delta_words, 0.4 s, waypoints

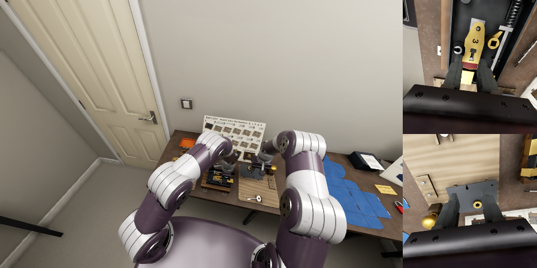R 327 727 412, 0 100 1, -98 0 20, 42. L 142 778 394, 0 100 0, 20 0 98, 29. Base. Camera 1748, 0 70 71, 100 0 0

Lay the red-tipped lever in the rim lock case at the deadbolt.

R right 0 L left 1 down 2 tipaway 0 close 8 B500500500
